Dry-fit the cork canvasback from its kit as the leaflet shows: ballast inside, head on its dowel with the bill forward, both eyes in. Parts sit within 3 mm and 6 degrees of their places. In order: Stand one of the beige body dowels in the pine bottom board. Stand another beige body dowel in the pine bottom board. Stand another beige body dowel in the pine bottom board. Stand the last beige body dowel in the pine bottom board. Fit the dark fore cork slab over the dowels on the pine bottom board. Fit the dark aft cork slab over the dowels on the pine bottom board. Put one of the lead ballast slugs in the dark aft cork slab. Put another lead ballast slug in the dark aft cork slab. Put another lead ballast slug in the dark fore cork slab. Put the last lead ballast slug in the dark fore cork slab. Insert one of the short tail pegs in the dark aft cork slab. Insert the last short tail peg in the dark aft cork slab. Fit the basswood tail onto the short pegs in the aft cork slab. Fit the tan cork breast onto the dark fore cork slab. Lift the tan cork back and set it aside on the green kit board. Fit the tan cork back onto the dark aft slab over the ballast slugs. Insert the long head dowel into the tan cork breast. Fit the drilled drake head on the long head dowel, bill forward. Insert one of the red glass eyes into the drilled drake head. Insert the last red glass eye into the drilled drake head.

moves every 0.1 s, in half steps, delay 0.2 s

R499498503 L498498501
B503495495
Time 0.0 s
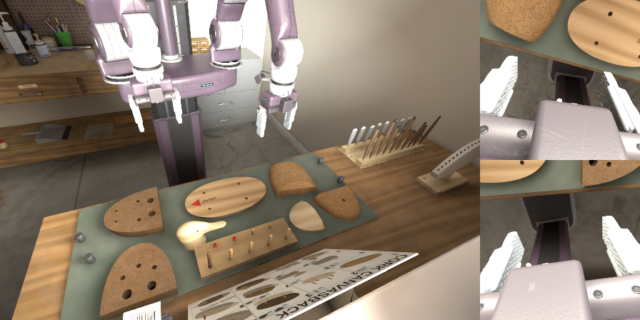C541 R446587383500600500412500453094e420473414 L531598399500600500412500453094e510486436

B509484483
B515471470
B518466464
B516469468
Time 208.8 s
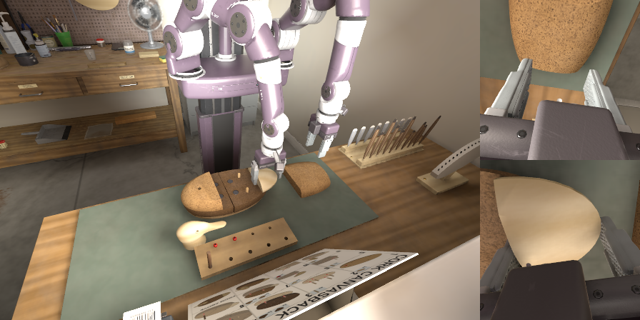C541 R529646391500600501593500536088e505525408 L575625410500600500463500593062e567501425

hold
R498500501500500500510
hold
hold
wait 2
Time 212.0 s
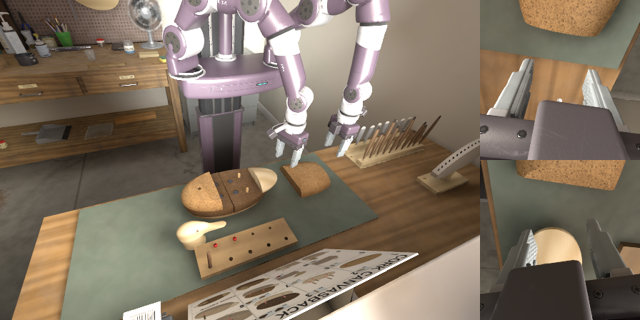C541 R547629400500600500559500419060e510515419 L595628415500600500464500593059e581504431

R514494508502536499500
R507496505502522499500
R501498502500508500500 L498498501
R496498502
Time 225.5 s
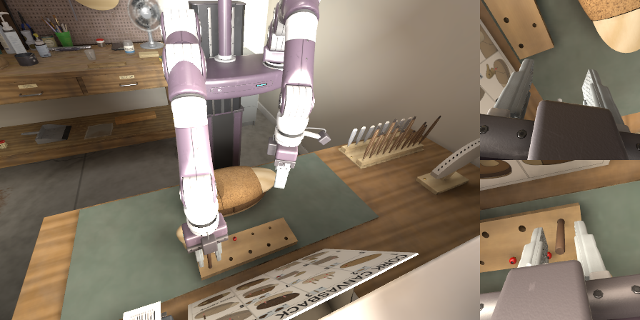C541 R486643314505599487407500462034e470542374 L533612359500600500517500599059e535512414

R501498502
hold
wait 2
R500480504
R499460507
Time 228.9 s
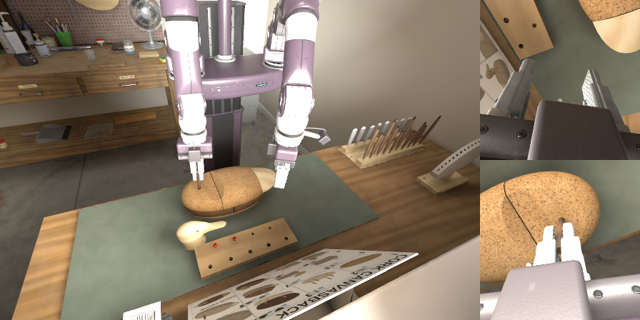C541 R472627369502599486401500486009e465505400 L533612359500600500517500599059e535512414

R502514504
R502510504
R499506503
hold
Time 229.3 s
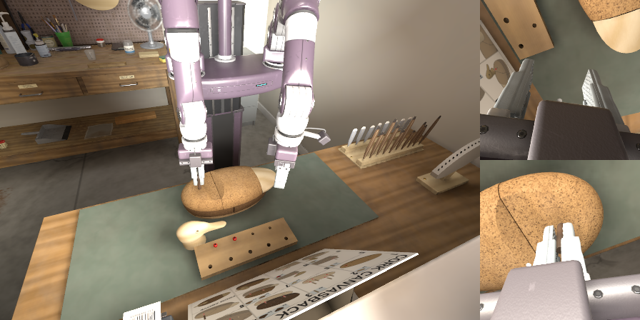C541 R472631369502599486401500486009e466508399 L533612359500600500517500599059e535512414

hold
R502498504
hold
hold
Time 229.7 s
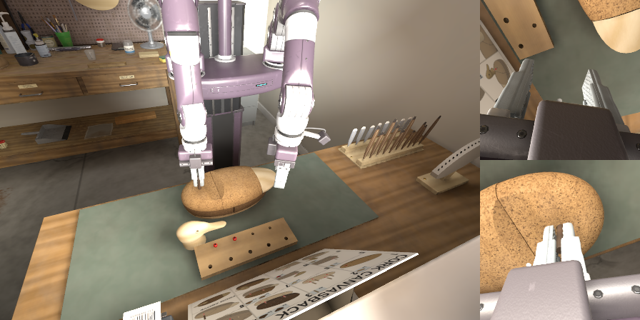C541 R472632369502599486401500486009e465509399 L533612359500600500517500599059e535512414

R501506502
R501516502
R501518502
R499514503
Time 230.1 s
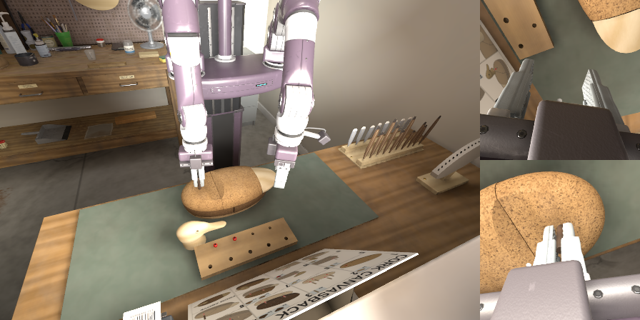C541 R472634369502599486401500486009e466511399 L533612359500600500517500599059e535512414

R499506503
hold
R502500504
hold
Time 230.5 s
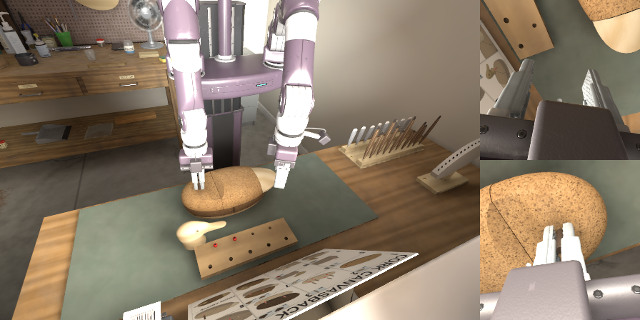C541 R472636369502599486401500486009e465513399 L533612359500600500517500599059e535512414

hold
R501500502500500500514
hold
hold
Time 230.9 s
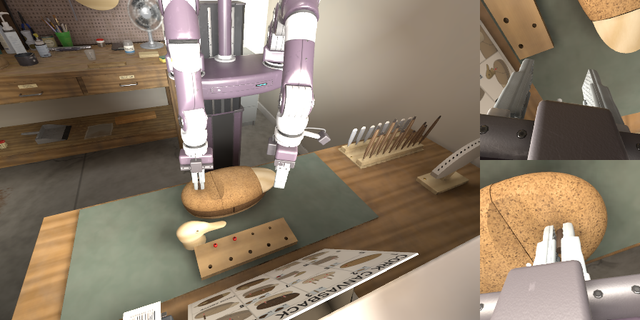C541 R472636369502599486401500486009e466513399 L533612359500600500517500599059e535512414

hold
hold
hold
R500474504
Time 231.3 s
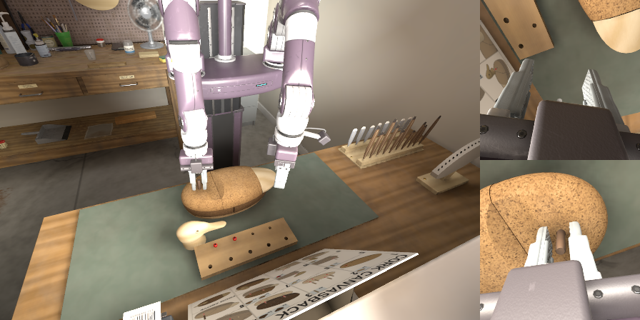C541 R472636369502599486401500486023e466513399 L533612359500600500517500599059e535512414

R502452504
R502444499
R501452493500504500540
R499470482502518499540
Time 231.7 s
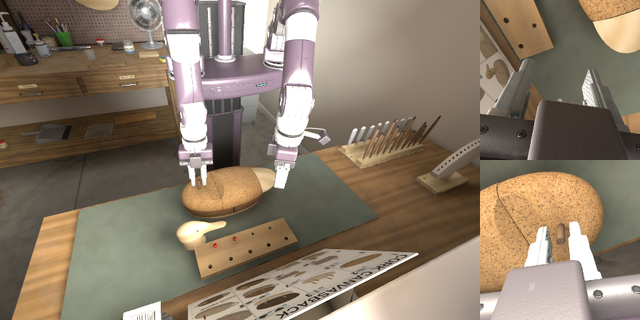C541 R472628369502599486401500486023e465506400 L533612359500600500517500599059e535512414

R499488473504532500540
R498498467504538500517
R496502468504538500500
R497504470504538500500
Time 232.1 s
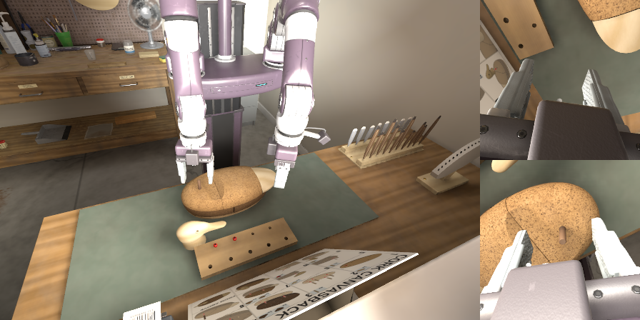C541 R472625363499599488400500506078e465504399 L533612359500600500517500599059e535512414

R499502469503540501500
R499502469502540499500
R499504469504538498500
R498504467504538498500
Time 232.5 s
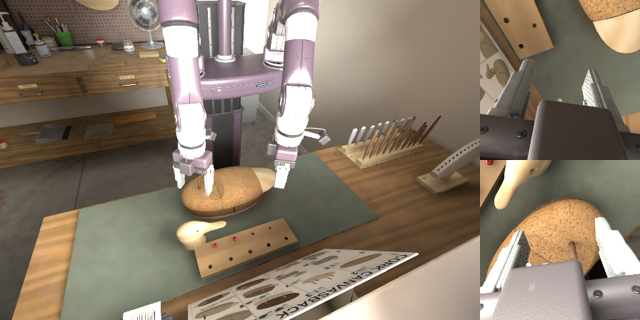C541 R471626356497600492406500535078e465508395 L533612359500600500517500599059e535512414

R498502467502538499500
R501502468501538497500
R500504470503538496500
R499502469503538496500
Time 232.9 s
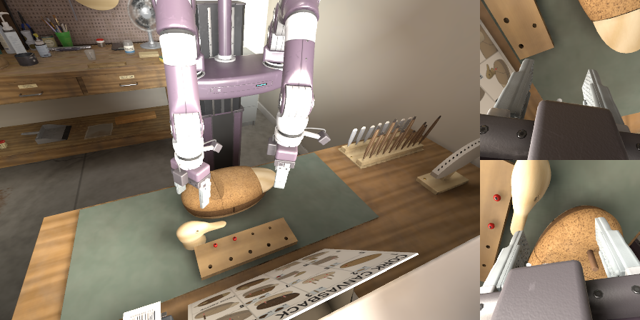C541 R471627349496600496420500560078e465512390 L533612359500600500517500599059e535512414

R499502469501538497500
R501502468501538497500
R501504468503538496500
R499504469503538496500
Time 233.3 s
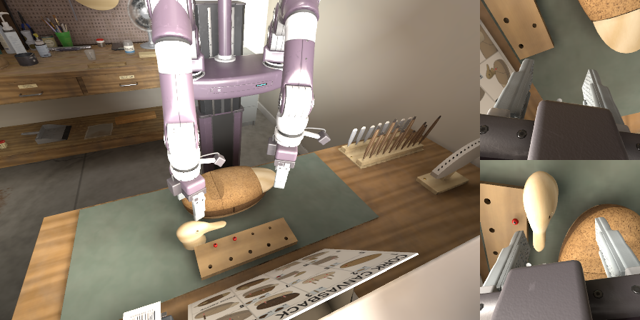C541 R470628341498600499441500580078e464517386 L533612359500600500517500599059e535512414

R500502470501534497500
R501500481499522498500
hold
hold
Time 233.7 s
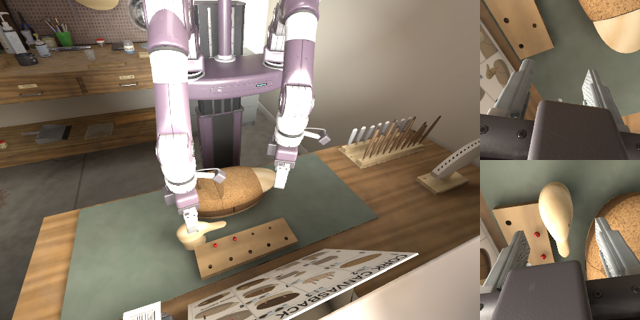C541 R470629335500600501461499592078e463521382 L533612359500600500517500599059e535512414

hold
R502522504498498501500
R501548502
R501556502
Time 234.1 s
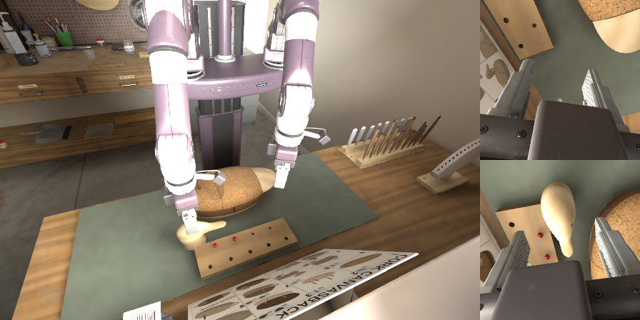C541 R470631335500600500462500592078e463522382 L533612359500600500517500599059e535512414

R501552502497498499500
R501548502
R500544504
R500538504
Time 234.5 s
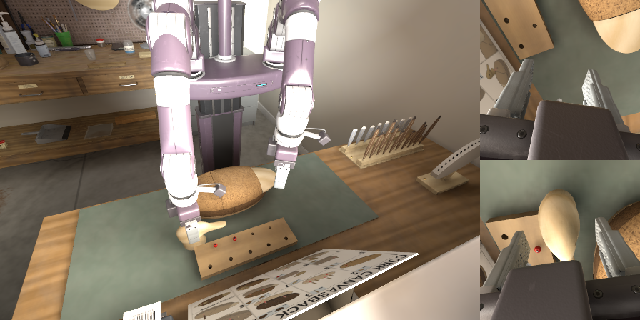C541 R470643335500600500461500592078e464532379 L533612359500600500517500599059e535512414

R501532502
R501518502
R502504504500500500500
hold
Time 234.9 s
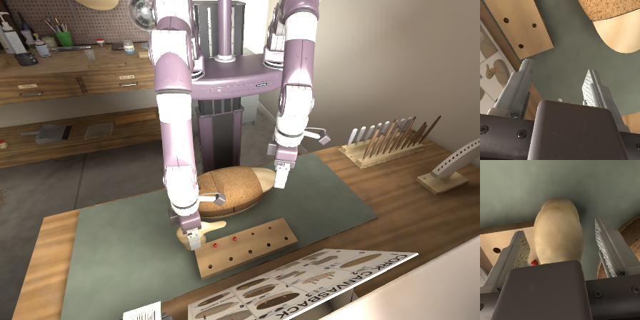C541 R470650335500600499461501592078e464538378 L533612359500600500517500599059e535512414

R502498504500500500460
R499498503500500500460
R499498503500500500460
R501498502500500500490
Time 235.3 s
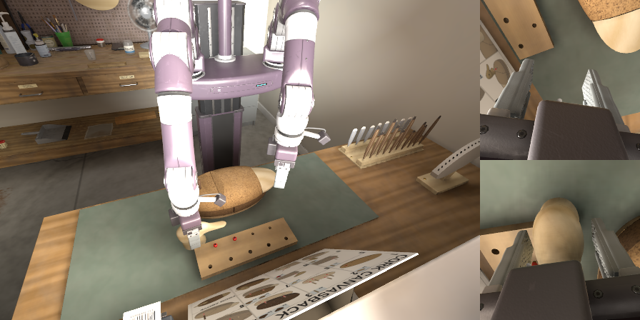C541 R470650335500600500461500592051e464538378 L533612359500600500517500599059e535512414

R501498502498500501490
R501498502498500501490
hold
hold
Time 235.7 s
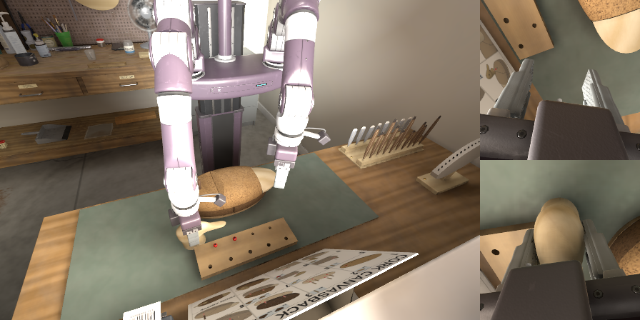C541 R470650335500600500461500592051e464538378 L533612359500600500517500599059e535512414

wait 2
R501476502 L503474519500502500500
R502458504 L508450536500504500500
R502452508500492500500 L512432551500504500500
R503458510500484500500 L512426555500504500500
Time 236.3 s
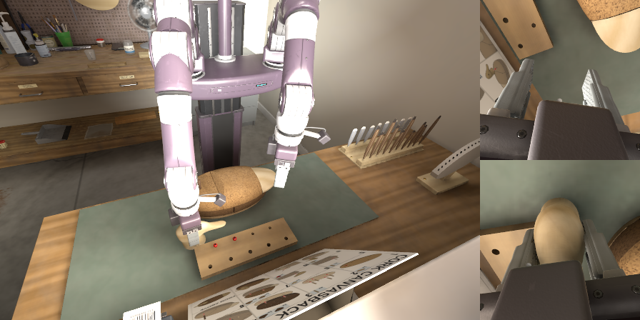C541 R470648335500600499461501592051e464534379 L533609361500600500518500598059e536506417

R505464509500474500500 L511424553500506500500
R504472512500466500500 L511430549502506499500
R504476512500462500500 L509444541
R505478513500462500500 L506460531503502501500
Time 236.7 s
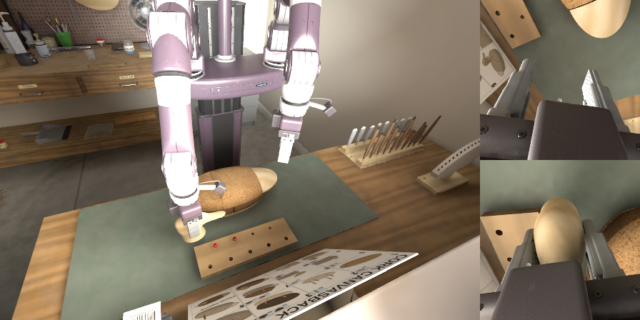C541 R471640336500600499447501585051e464527381 L535594372500600499521501598059e537492427

R506478515501462502500 L504476520
R505478513501462502500 L502490508500502500500
R505478513502462499500 L502498504
R505478513502462499500
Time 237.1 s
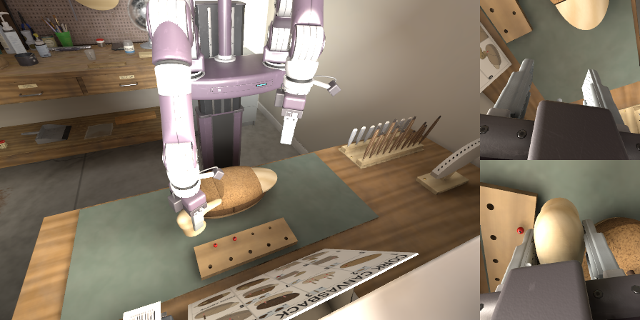C541 R472635339500600499426500567051e464523383 L536587377500600500523500597059e538487432

R504478516500460500500
R507478517500460500500
R507478517500462500500
R507480517500462500500
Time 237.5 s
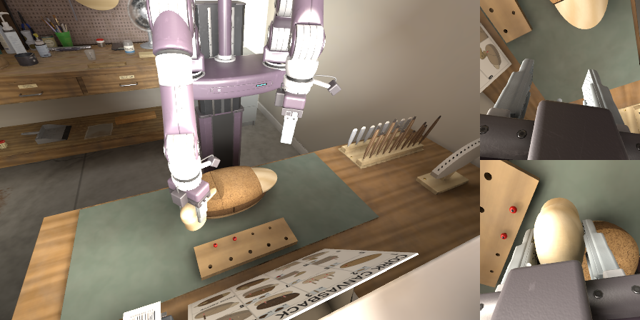C541 R472632341500600499411501545051e465520384 L536587377500600500523500597059e538487432

R506482515500462500500
R505484513500462500500
R503486514501462502500
R504486512501462502500
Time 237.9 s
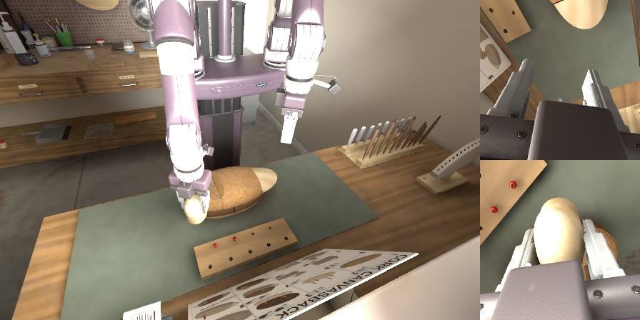C541 R474628344501600499401501515051e465515387 L536587377500600500523500597059e538487432

R505488513500462500500
R505488513500462500500
R505486513500462500500
R505486513500462500500
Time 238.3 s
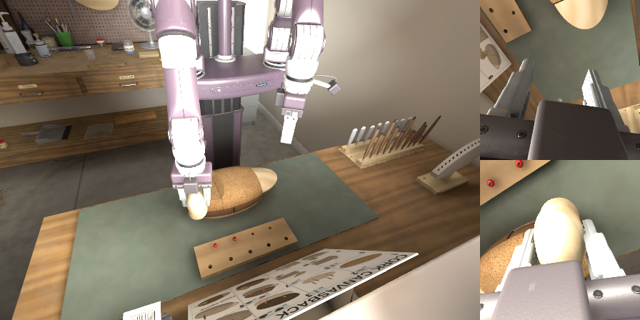C541 R475626346501600499401500486051e466512389 L536587377500600500523500597059e538487432

R505486513500462500500
R504488512500462500500
R503488514500462500500
R505488513500460500500
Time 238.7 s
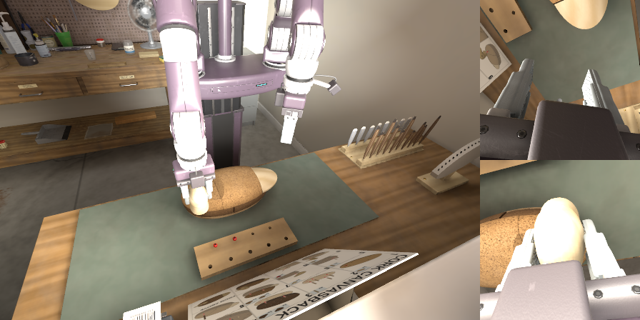C541 R475623349501600500409500458051e466510390 L536587377500600500523500597059e538487432

R505488513500462500500
R505488513501462502500
R505488513501462502500
R505488513500462500500
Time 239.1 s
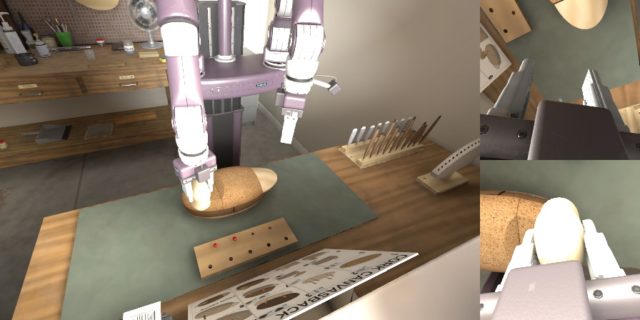C541 R476621351501600500425500434051e466508392 L536587377500600500523500597059e538487432

R504488516500462500500
R504488516500462500500
R505488513500460500500
R505488513500462500500
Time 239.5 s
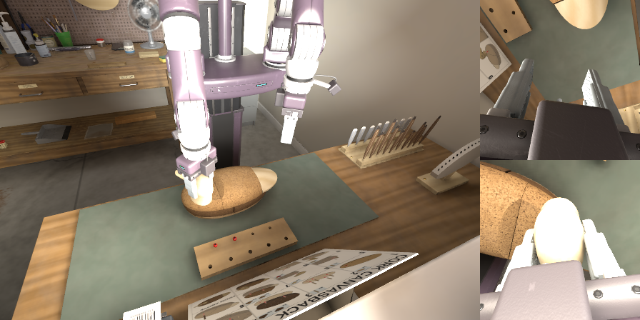C541 R477619353500600500447500415051e467505394 L536587377500600500523500597059e538487432

R505488513500462500500
R505488513500462500500
R505488513500460500500
R505488513500462500500
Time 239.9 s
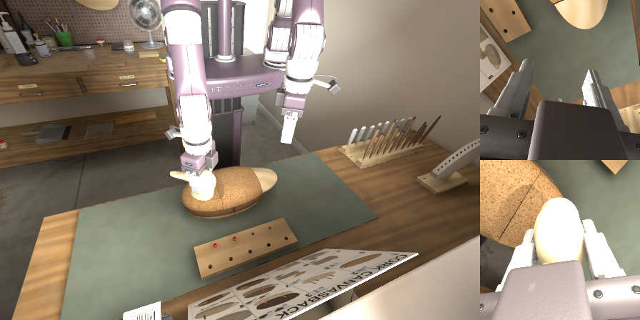C541 R478617356500600500473500404051e467503396 L536587377500600500523500597059e538487432

R505488513500462500500e500496513 Le501500497
R505488513500462500500
R503488514500462500500
R504488516500462500500
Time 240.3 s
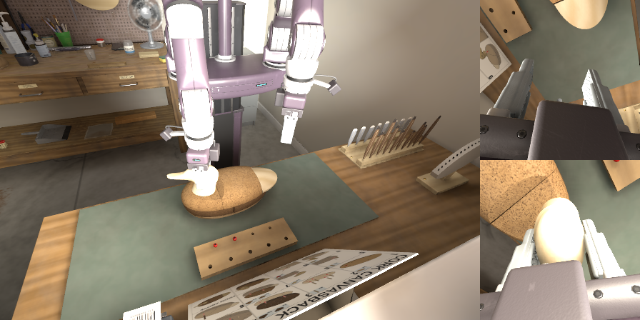C541 R479615358500600500502500400051e467502399 L536587377500600500523500597059e538487432

R505488513500462500500
R505492513500464500500
R505504513500476500500
R503514510500488500500
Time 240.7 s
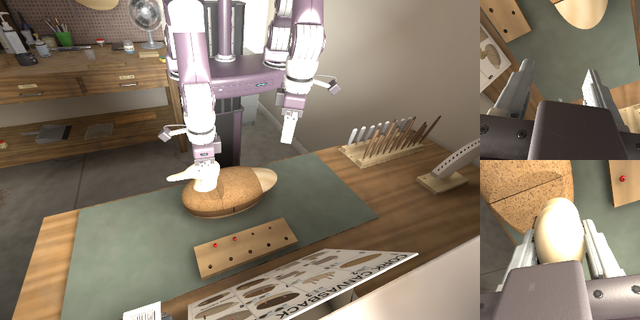C541 R480613360500600500530500405051e468500401 L536587377500600500523500597059e538487432

R501512506
hold
hold
R501496502500498500500
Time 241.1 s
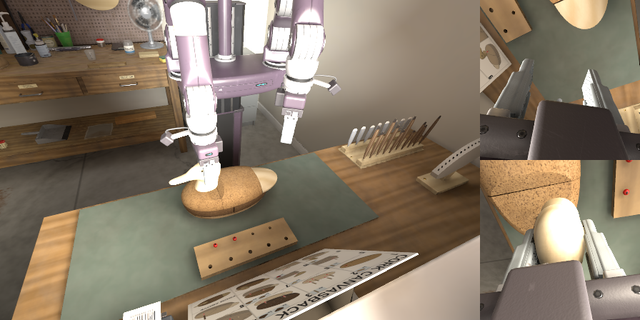C541 R480616362500600500538500408051e468501400 L537587377500600500523500597059e538487432

hold
R501498502
hold
hold
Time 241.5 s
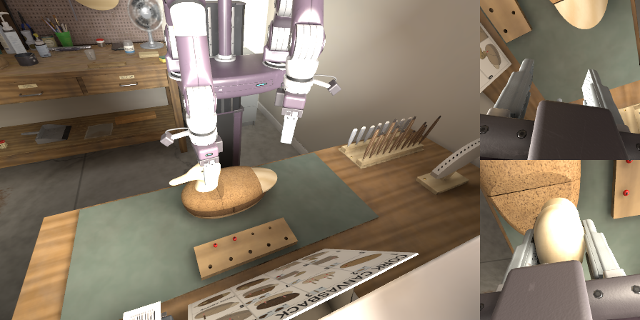C541 R480616362500600501539500408051e468501400 L536587377500600500523500597059e538487432

hold
R501498502
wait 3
R490498515
R479498528497502499500
R470498537
R469500540
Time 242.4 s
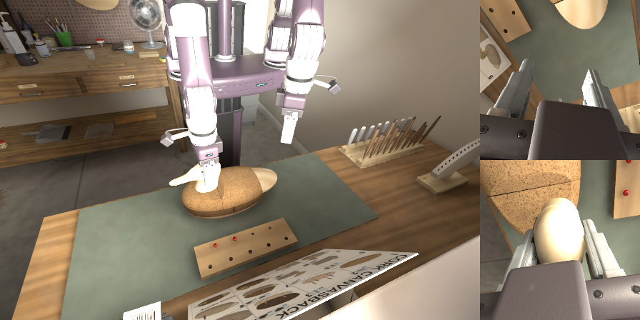C541 R479616363501600500539500408051e467500401 L537587376500600500523500597059e538487432

R478506530498500501500
R489512517
R495514507
R499512503
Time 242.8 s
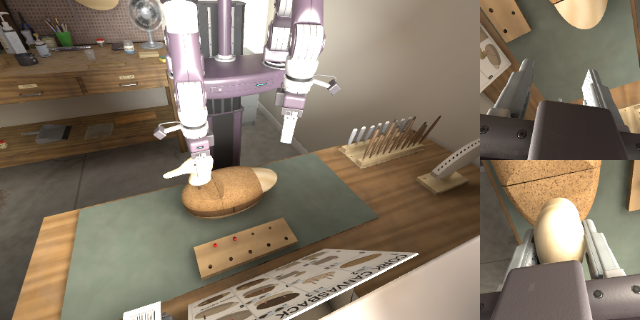C541 R473617370501600498538498408051e464499404 L536587377500600500523500597059e538487432

R501508502
R500506504
R500504504
hold
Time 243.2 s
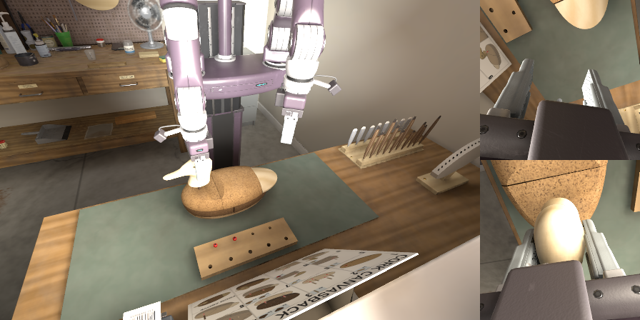C541 R473620370501600499538498408051e465501402 L537587376500600500523500597059e538487432

hold
hold
R501510502
R501524502
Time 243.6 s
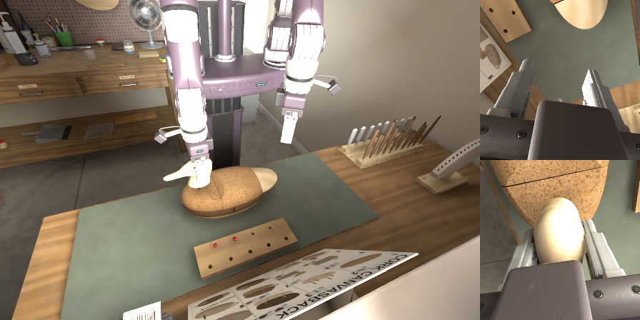C541 R473621370501600499538498408051e465501402 L536587377500600500523500597059e538487432

R499532503
R501530502
R501522502
R501512502
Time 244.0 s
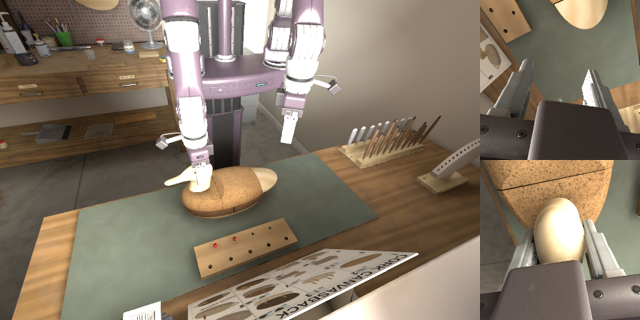C541 R473627370501600499538499408051e465506399 L536587377500600500523500597059e538487432

R499504503
hold
hold
hold
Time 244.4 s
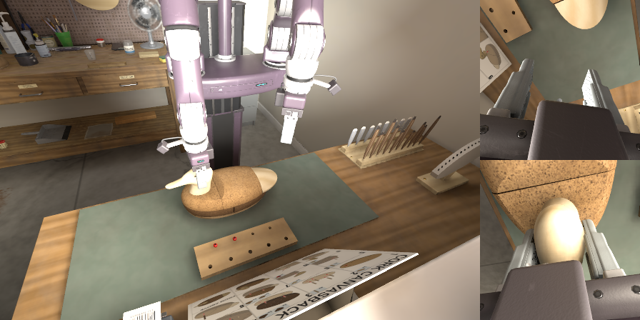C541 R473629370501600498538498408051e466507398 L537587377500600500523500597059e538487432

R500500504500500500515
hold
hold
hold
hold
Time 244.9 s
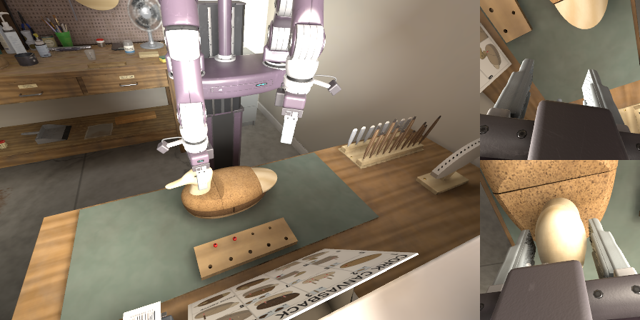C541 R473629370501600499538498408066e466507398 L536587377500600500523500597059e538487432

hold
R501480502
R501460502
R501450502
R499452503
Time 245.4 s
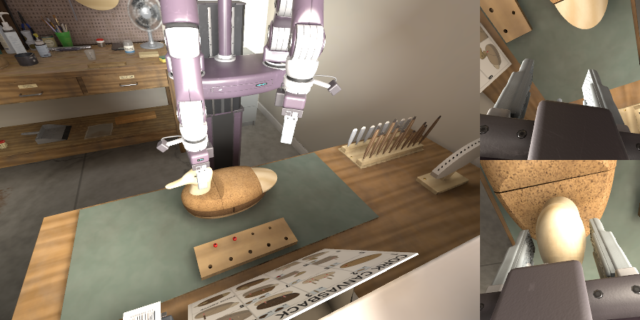C541 R473625370501600498538498408066e465504400 L536587376500600500523500597059e538487432

R499450503
R501448502
R501464502
hold
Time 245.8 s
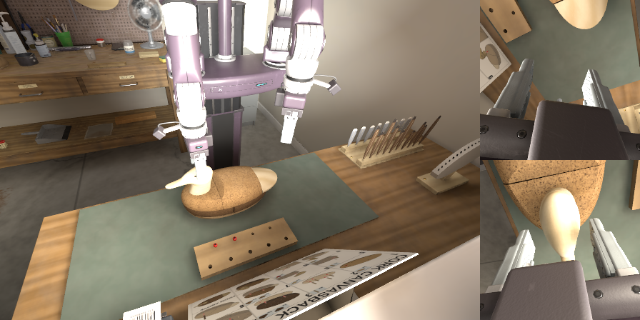C541 R473615370501600498538498408066e464497405 L536587377500600500523500597059e538487432

hold
hold
B500499500
B500492500
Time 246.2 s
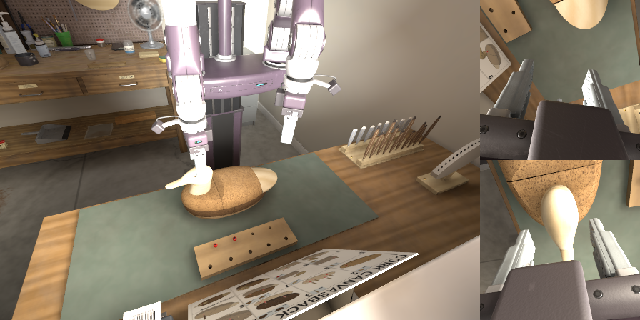C541 R473613370501600498538498408066e464496406 L536587377500600500523500597059e538487432

B500480499
B500467498
B500455498
B501446498
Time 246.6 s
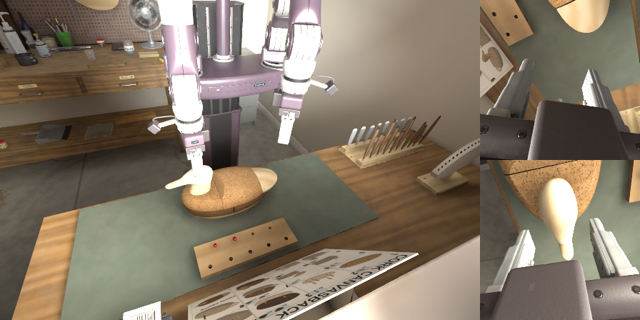C541 R467613368500600498538498408066e456496403 L531587374499600499523501597059e530487428

B501442498
B501441497
B500446497
R506496506 B500453498
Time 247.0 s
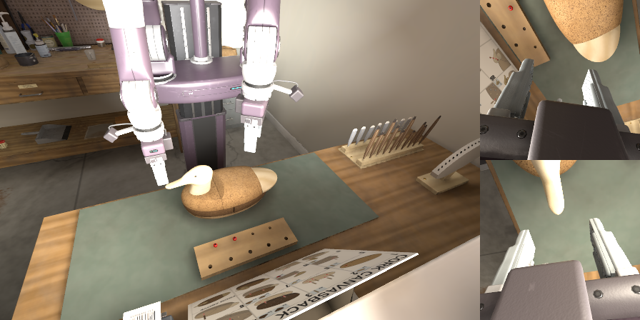C541 R445613358501600499537498407066e440496396 L509587364500600500524500597059e514487421

B500464499
B500476499
hold
hold
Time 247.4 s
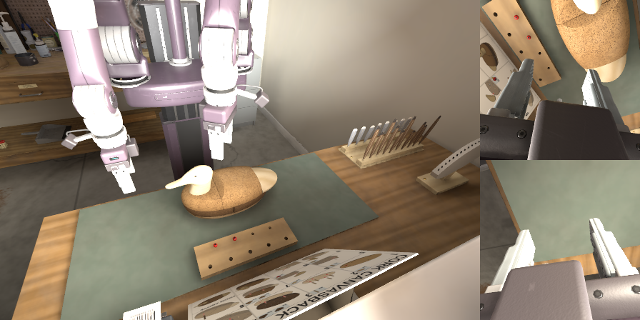C541 R427613351501600499537498407066e419496388 L490587357500600500525500597059e493487412

hold
hold
hold
hold
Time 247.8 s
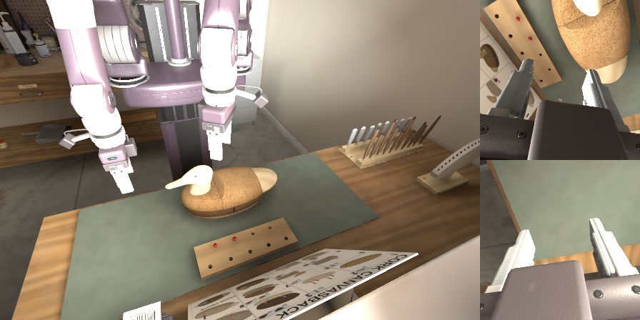C541 R428613352500600498537498407066e419496388 L492587357500600500525500597059e493487412

hold
hold
hold
L523498526500494500500
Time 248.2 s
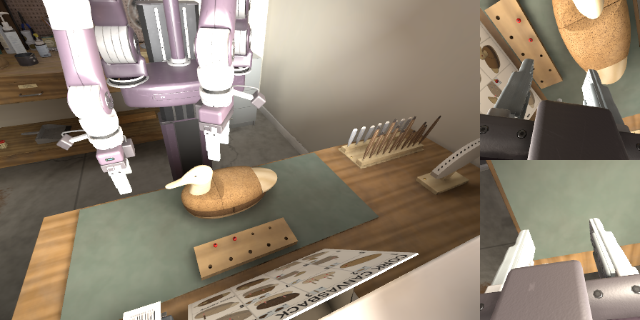C541 R427613351501600499537498407066e419496387 L491587357500600500525500597059e493487412

L544498551500486500500
L560498568500482500500
L565498574500480500500
L567498573500480500500
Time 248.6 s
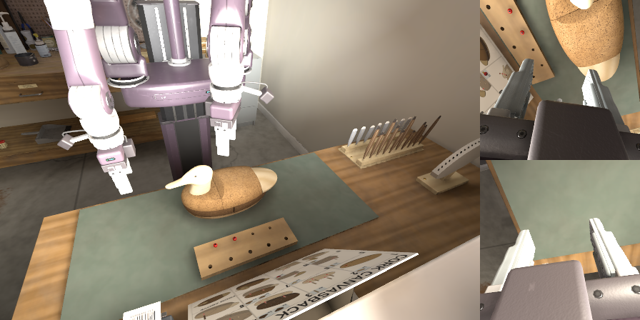C541 R427613351501600499537498407066e419496387 L498587365500600499517500599059e497483417

L563498570502480499500
L551498556502484499500
L536498542502488499500
L520498524
